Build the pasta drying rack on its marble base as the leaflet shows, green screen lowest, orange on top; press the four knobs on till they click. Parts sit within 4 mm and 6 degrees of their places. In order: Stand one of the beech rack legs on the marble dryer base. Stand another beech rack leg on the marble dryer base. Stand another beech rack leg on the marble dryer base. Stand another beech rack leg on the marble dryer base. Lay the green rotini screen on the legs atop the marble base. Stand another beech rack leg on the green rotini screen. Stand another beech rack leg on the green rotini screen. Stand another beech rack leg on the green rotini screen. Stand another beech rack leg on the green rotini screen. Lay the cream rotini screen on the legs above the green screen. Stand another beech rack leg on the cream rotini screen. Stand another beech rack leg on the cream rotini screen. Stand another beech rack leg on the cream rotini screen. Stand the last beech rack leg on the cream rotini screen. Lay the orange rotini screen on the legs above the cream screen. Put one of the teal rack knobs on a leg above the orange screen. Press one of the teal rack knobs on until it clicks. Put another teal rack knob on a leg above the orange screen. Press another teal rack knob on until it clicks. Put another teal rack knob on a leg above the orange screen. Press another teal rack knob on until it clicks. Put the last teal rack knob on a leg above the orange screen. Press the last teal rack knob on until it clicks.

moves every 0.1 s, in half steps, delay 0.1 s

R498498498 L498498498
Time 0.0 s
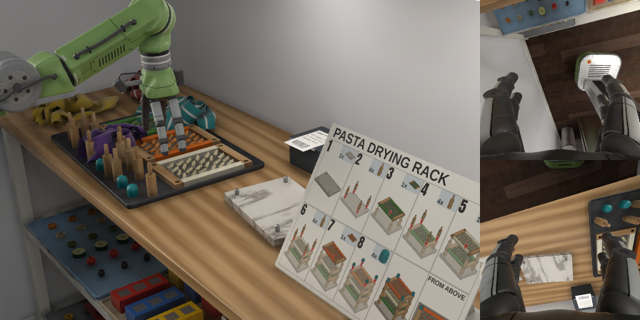C524 R452650617500600500464500593126t518426647i518574647m482574647r482426647e391603573 L317671698500600500536500407126t518574647i518426647m482426647r482574647e300636628

B502501504
B506503514
B511506527
B517509540
B522512552
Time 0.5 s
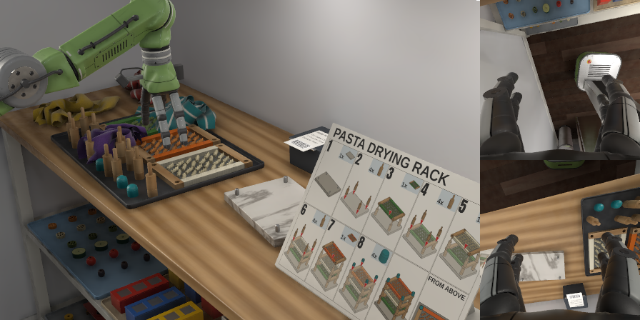C524 R451650636500600500455500589126t518426647i518574647m482574647r482426647e394603584 L309670703500600500545500411126t518574647i518426647m482426647r482574647e300636632

B525514561
B528516567
B530517572
B530518574
R496498496 B529518572
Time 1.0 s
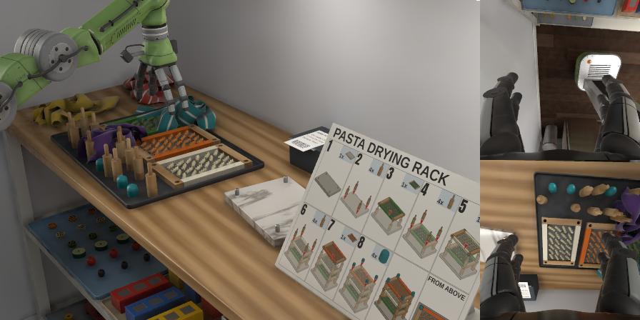C524 R440650690500600500433500574126t518426647i518574647m482574647r482426647e398603623 L285671717500600500567500426126t518574647i518426647m482426647r482574647e295636644

B527516568
B525514562
B522512553
B517510541
B512507529
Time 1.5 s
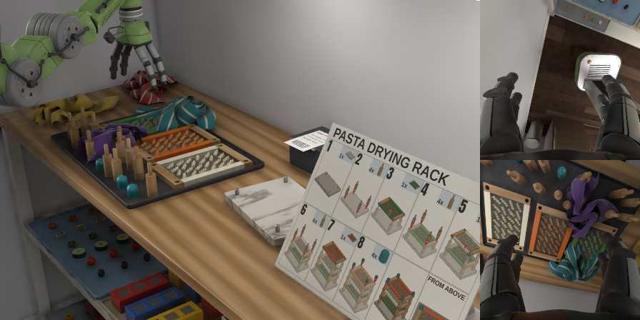C524 R422650727500600499420500559126t518426647i518574647m482574647r482426647e393603654 L264671723500600500581500441126t518574647i518426647m482426647r482574647e288636653

B507503516
hold
hold
hold
hold
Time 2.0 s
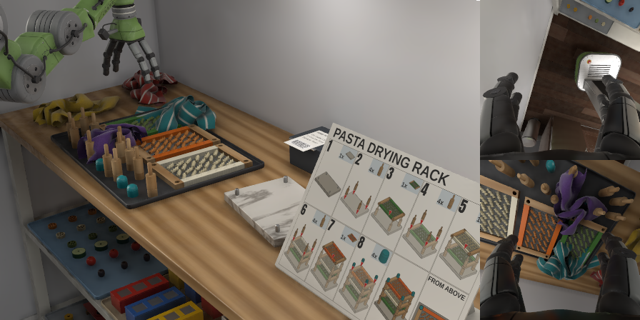C524 R420650729500600500419500558126t518426647i518574647m482574647r482426647e393603658 L263670722500600500582500442126t518574647i518426647m482426647r482574647e288636654

hold
hold
hold
hold
hold
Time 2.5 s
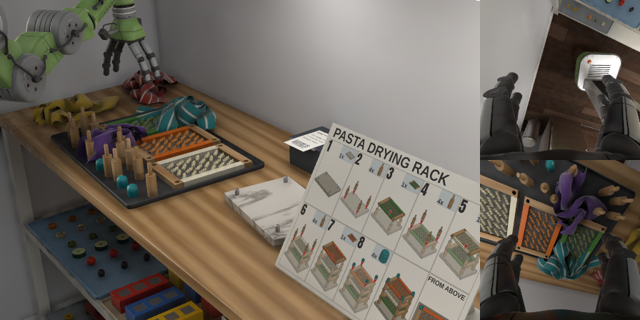C524 R420650729500600500419500558126t518426647i518574647m482574647r482426647e393603659 L263671722500600500582500442126t518574647i518426647m482426647r482574647e287636655

hold
R500508498e502510502 L500508498e500510502
R500526498e502526502 L500526498e500528502
R500542498e500540502 L500542498e500542500
R500548498e500546500 L500548498e500548500
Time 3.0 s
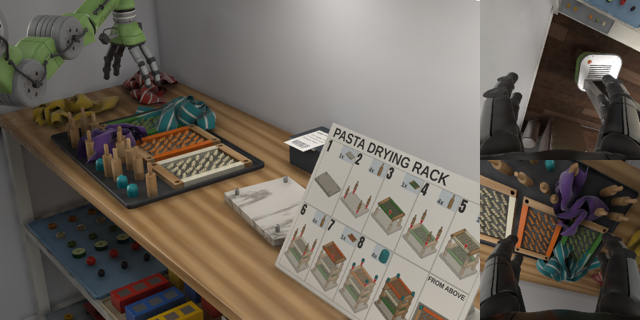C524 R420655729500600500419500558126t518426647i518574647m482574647r482426647e393608659 L263676722500600500582500442126t518574647i518426647m482426647r482574647e287641655

R500546496e500548502 L502548498e500548502
R500540496e500544502 L502540498e500542502
R500526496e502532502 L500526496e500530502
R500510496 L500510496
hold
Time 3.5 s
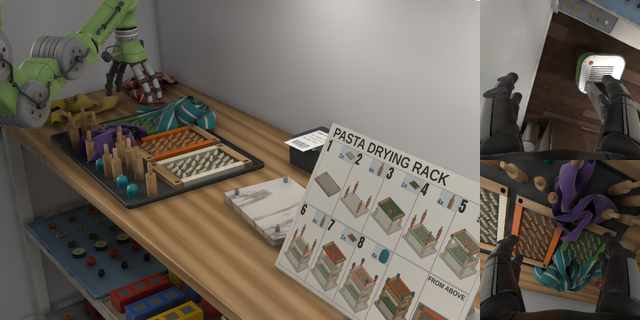C524 R420664729500600500419500558126t518426647i518574647m482574647r482426647e393618659 L263685722500600500582500442126t518574647i518426647m482426647r482574647e287650655

hold
R500500498
L500500498
hold
Rt500494497i500506497m500506497r500494497
Rt500485491i500516492m500516492r500484492
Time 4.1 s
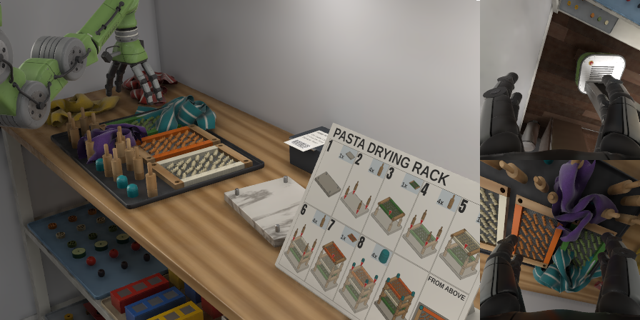C524 R420665729500600500419500558126t518423645i518577645m482577645r482423645e393618659 L263685722500600500582500442126t518574647i518426647m482426647r482574647e287650655

Rt500478485i500523486m500523486r500477486
Rt500479484i500522485m500522485r500478485
Rt500487489
hold
Ri500503497m500503497r500497497
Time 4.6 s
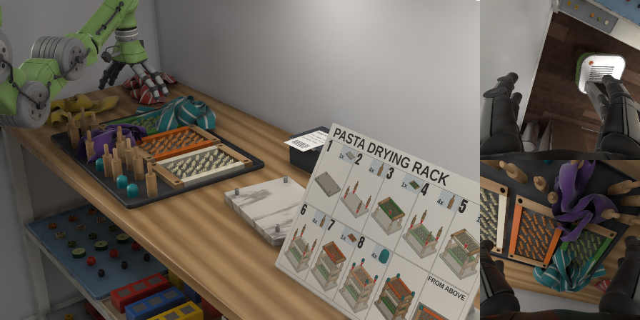C524 R420665729500600500419500558126t518399627i518601629m482601629r482399629e393618659 L263685722500600500582500442126t518574647i518426647m482426647r482574647e287650655

hold
R502498496500498500500t500504502i500497502m500497502r500503502
R507498490498492502500t500509507i500491505m500491505r500509505
R517500483496486502500t500511509i500487508m500487508r500513508
R525500478494480504500t500512509i500487508m500487508r500513508e518496503
R530500474492474505500t500511509i500488508m500488508r500512508e522496505
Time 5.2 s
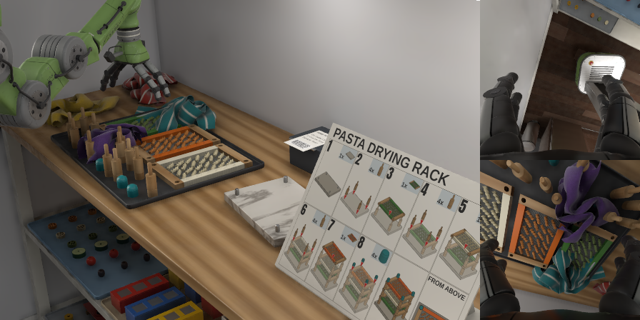C524 R422665727499600498414500551126t518409635i518591636m482591636r482409636e395617658 L263685722500600500582500442126t518574647i518426647m482426647r482574647e287650655

R534500472490470505500t500510507i500488508m500488508r500512508e522490507
R536500472488468505500t500510507i500489507m500489507r500511507e522486507
R534498472488468503500t500510505i500489505m500489505r500511505e520484507
R534498472488468503500t500509503i500489503m500489503r500511503e518484507
R534500472488470503500t500508501i500490501m500490501r500510501e518484507
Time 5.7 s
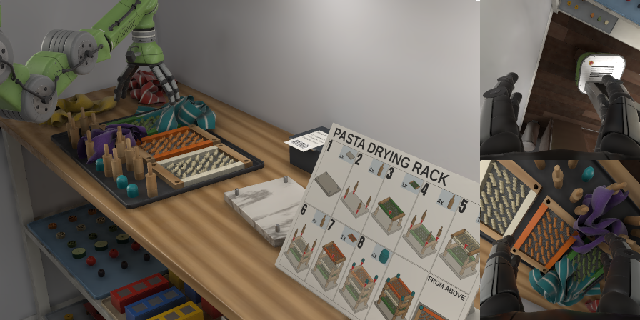C524 R432665720497599487403500525126t518425646i518574646m482574646r482426646e400613660 L263685722500600500582500442126t518574647i518426647m482426647r482574647e287650655

R534500472488470501500t500505500i500488500m500488500r500512500e516486505 Le500502502
R534500472490468501500t500504500i500488500m500488500r500512500e512490505
R532500474490468499500t500506500i500488500m500488500r500512500
R532500474488468499500t500510500i500488500m500488500r500512500e510496505
R532500474488468499500t500510500i500488500m500488500r500512500e508502505
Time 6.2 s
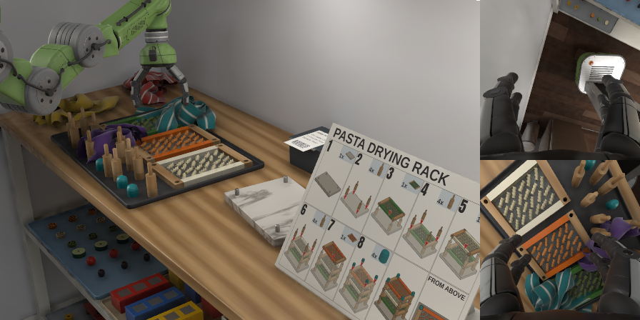C524 R442665713501597476400500495103t518436647i518555647m482555647r482445647e404610661 L263685722500600500582500442126t518574647i518426647m482426647r482574647e287651655

R532500474488470497500t500509500i500488500m500488500r500512500e506504502
R532500474490470497500t500509500i500488500m500488500r500512500e504506498
R530498472490468497500t500509500i500488500m500488500r500512500e502512494
R526500468488468495500t500510500i500488500m500488500r500512500e495518490
R522502465488468495500t500510500i500494500m500494500r500506500e491522485
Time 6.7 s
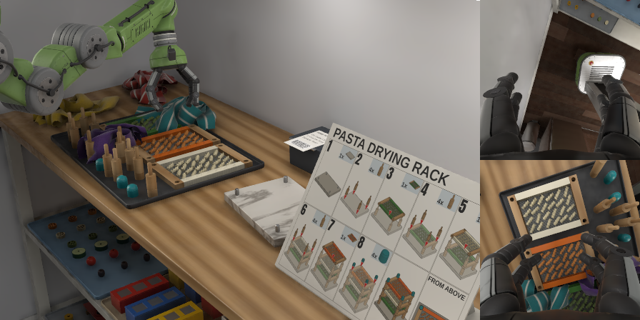C524 R451665706512594467406500465069t518452647i518537647m482537647r482463647e405613659 L263685722500600500582500442126t518574647i518426647m482426647r482574647e287651655

R518500461490468495500t500510500i500495500m500495500r500505500e486528477
R513500455490470493500t500511500i500496500m500496500r500504500e482534467
R509502447490470493500i500499500m500499500r500501500e475540461
R500502442490468493500t500509498i500484496m500484496r500516496e471542452
R494502434490468493500t500502500i500499500m500499500r500501500
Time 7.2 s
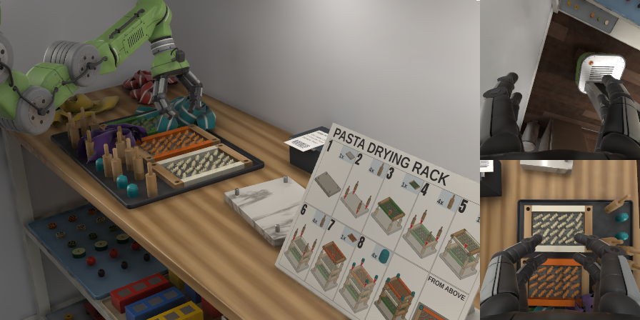C524 R455666694528589465421501439047t518467647i518530647m482530647r482470647e398623648 L263685722500600500582500442126t518574647i518426647m482426647r482574647e287651655

R485502425490470493500t500505499i500495499m500495499r500505499
R479502417491470491500t500501501i500506502m500506502r500494502
R470502410491472491500m500504501r500496501
R464502406492474493500i500504501
R462502406492474493500
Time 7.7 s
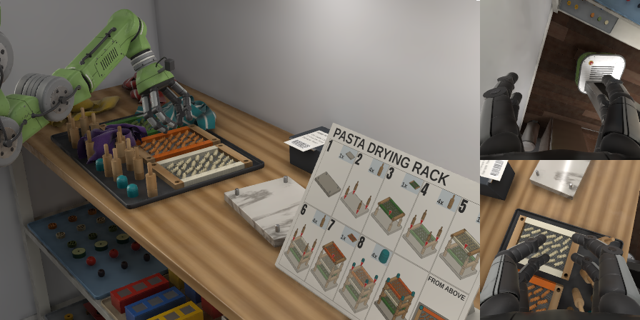C524 R450666670546584471445501417041t518471647i518528647m482528647r482472647e384635624 L263685722500600500582500442126t518574647i518426647m482426647r482574647e287651655

R462506408492476493500
R466516414493480492500
R471524426496482494500
R481528453496490496500
R491530479496496498500
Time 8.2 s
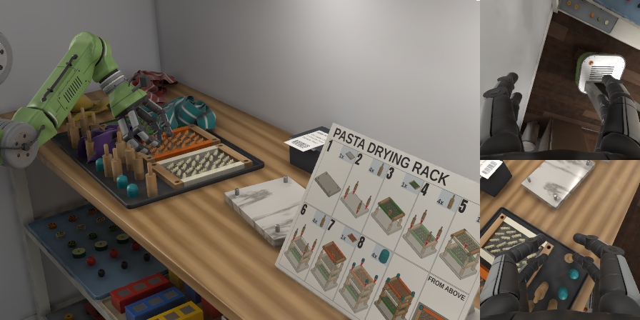C524 R442669651557579477462501408042t518471647i518529647m482529647r482471647e371648602 L263685722500600500582500442126t518574647i518426647m482426647r482574647e287651655

R498520494
R500508498
R500502498
hold
hold
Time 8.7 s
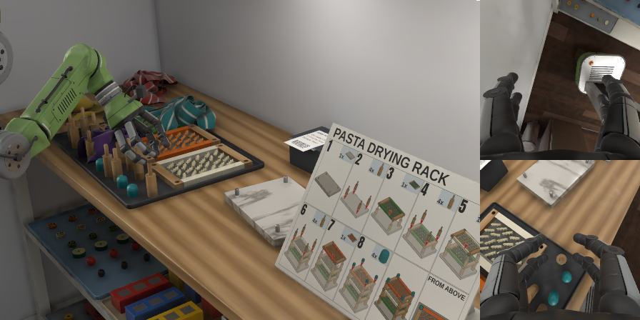C524 R441673649557579477462500407042t518471647i518529647m482529647r482471647e371649600 L263685722500600500582500442126t518574647i518426647m482426647r482574647e287651655

hold
hold
R498522500t500504500i500496500m500497500r500503500
R494542500t500505500i500495500m500495500r500505500
R494552500t500505500i500495500m500495500r500505500
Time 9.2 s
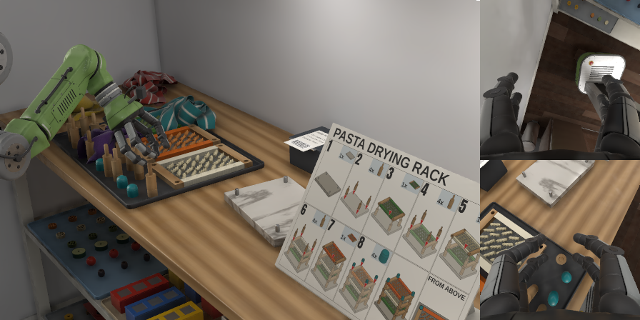C524 R441677650557579476462500407036t518474647i518526647m482526647r482474647e370651600 L263685722500600500582500442126t518574647i518426647m482426647r482574647e287651655

R496550500t500505500i500495500m500495500r500505500
R498536498t500505500i500495500m500495500r500505500
R500520498t500505500i500495500m500495500r500505500
R500510498t500505500i500495500m500495500r500505500
Rt500505500i500495500m500495500r500505500
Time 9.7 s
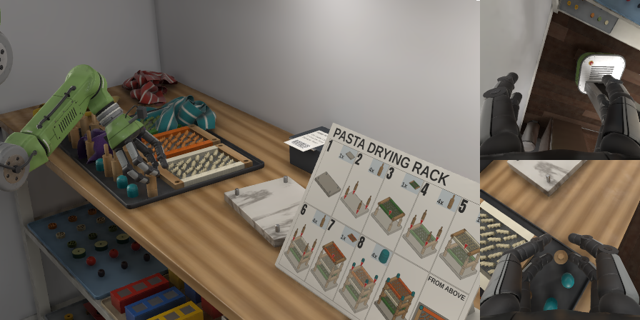C524 R441686650557579477462500407021t518482647i518519647m482519647r482481647e369655599 L263685722500600500582500442126t518574647i518426647m482426647r482574647e287651655

Rt500505500i500495500m500499500r500505500
Rt500505500i500495500r500500499
Rt500505500i500495500r500499500
Rt500505500i500495500
Rt500505500i500494500
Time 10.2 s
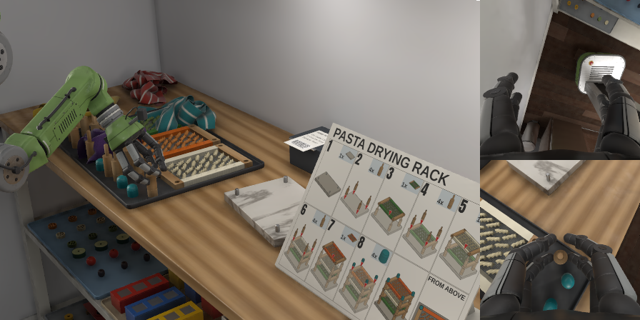C524 R440686650557579477462500407007t518489647i518512647m482519647r482481647e369655598 L263685722500600500582500442126t518574647i518426647m482426647r482574647e287651655

R500498498t500505500i500494500
Rt500504500i500494500
Rt500502498i500496498m500495498r500506498
Rt500505496i500492495m500489496r500511496
Rt500502498i500496497m500494498r500506498
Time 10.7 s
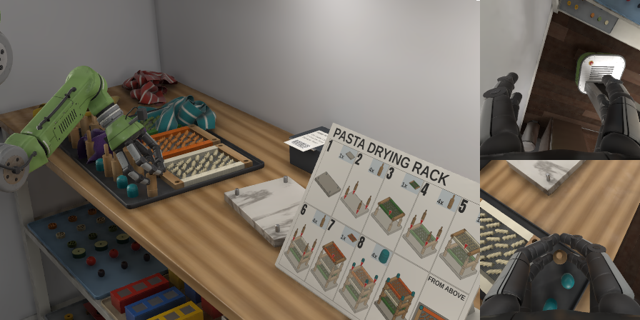C524 R441686650557579477462500407000t518494646i518506646m482518646r482482646e369655598 L263685722500600500582500442126t518574647i518426647m482426647r482574647e287651655

R498490498
R498468498m500495499
R500444498e507488512
R504426498e511490521
R516422495500502500500e518488529
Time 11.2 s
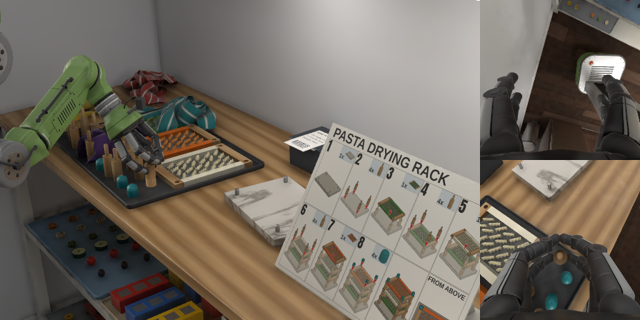C524 R441675649557579477462500407000t518494646i518507646m482518647r482482647e371653601 L263685722500600500582500442126t518574647i518426647m482426647r482574647e287651655

R539430487500504500500e526486536
R565448480500508500500e535490540
R587474474500510500500e543498539 Le500498500
R599494474500510500500e548496531
R602502471500510500500
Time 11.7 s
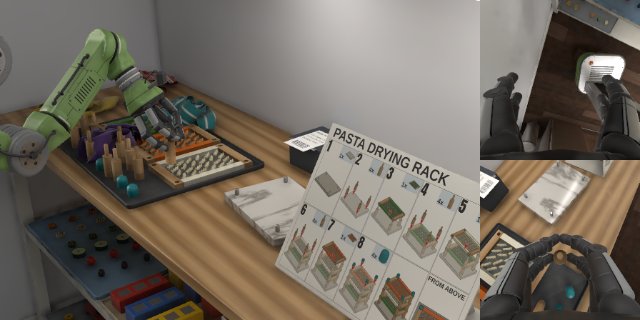C524 R459664644555579473456500410000t518494646i518507646m482518647r482482647e381651610 L263685722500600500581500442126t518574647i518426647m482426647r482574647e287650655

R600504472500510498500
R600504472500508498500
R598504470502508498500
R598504468502510498500
R598504466500510496500
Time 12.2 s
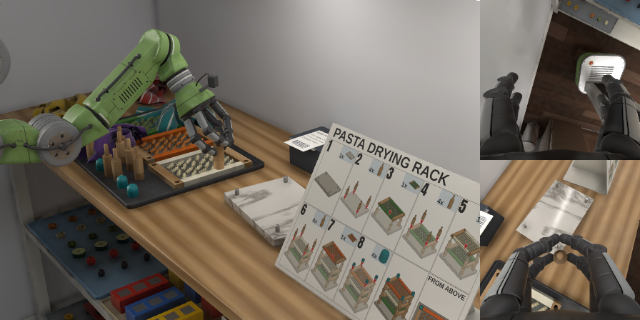C524 R490665636551579467446499416000t518494646i518507646m482518647r482482647e398649617 L263685722500600500582500442126t518574647i518426647m482426647r482574647e287650655

R598504462500510496500
R595504458502512498500
R593504456502512498500
R591506452502512498500
R589506446502512498500
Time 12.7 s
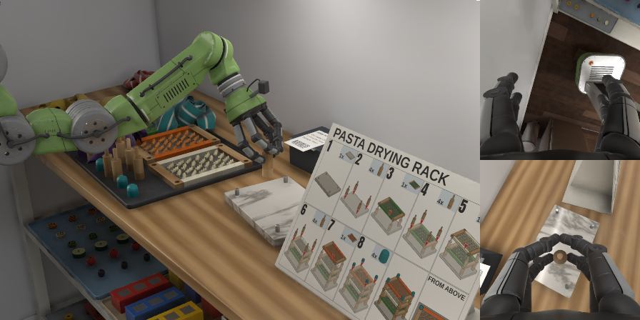C524 R513667625547579461437499422000t518494646i518507646m482518647r482482647e418642619 L263685722500600500582500442126t518574647i518426647m482426647r482574647e287650655

R586504440500514496500
R582506437500516496500
R576510437502514498500
R570516441502512498500
R555524454502510496500
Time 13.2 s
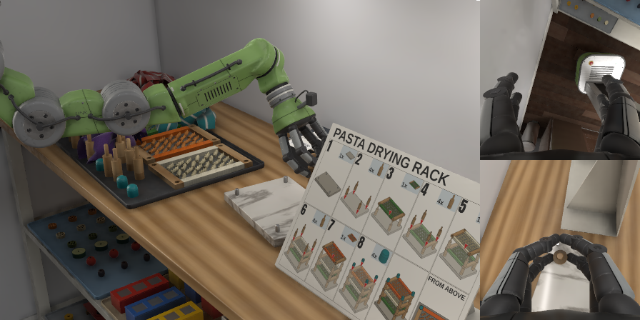C524 R537670607540579454426499433000t518494646i518507646m482518647r482482647e437631616 L263685722500600500582500442126t518574647i518426647m482426647r482574647e287650655

R530532474502506496500
R511528491500502498500
R502514500
R498504500i500497498
hold
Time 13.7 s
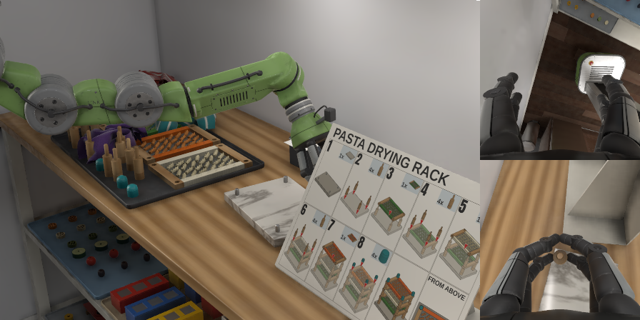C524 R541675604540579453425499434000t518494646i518507646m482518647r482482647e441629615 L263685722500600500582500442126t518574647i518426647m482426647r482574647e287650655

hold
Ri500497499
hold
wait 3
R494496500
R492496503
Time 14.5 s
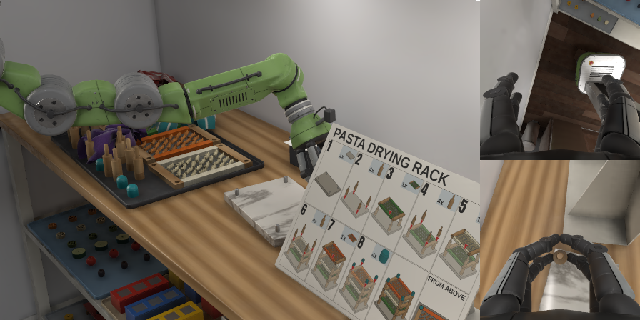C524 R540675604540579454425500434000t518494646i518507646m482518647r482482647e440629615 L263685722500600500582500442126t518574647i518426647m482426647r482574647e287650655

hold
hold
hold
R498496498
hold
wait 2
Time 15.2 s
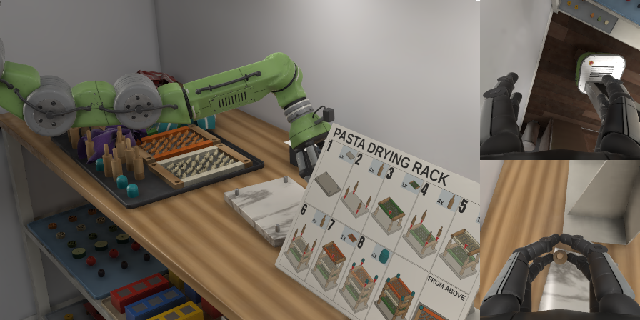C524 R540675605540579454425500434000t518494646i518507646m482518647r482482647e440629615 L263685722500600500582500442126t518574647i518426647m482426647r482574647e287650655

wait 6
R496500500
R496504500
R496508500
R496510500
R498514500
R498516500
